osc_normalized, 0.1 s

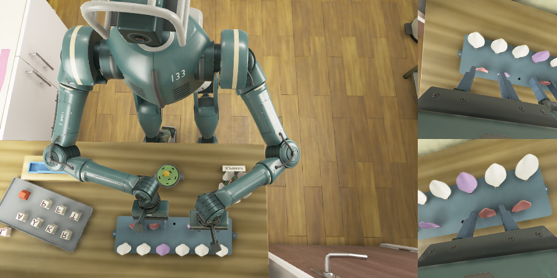R 522 -29 45, 51 0 -86, 1 -100 0, 50. L 525 155 106, 28 0 -96, 2 -100 0, 50. Base. Camera 489 152 1087, -26 0 -97, -3 100 0

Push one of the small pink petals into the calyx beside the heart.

[0.000, 0.000, 0.000, 0.000, 0.000, 0.000, 0.44, 0.000, 0.000, 0.000, 0.000, 0.000, 0.000, 0.09, 0.000, 0.000, 0.000]
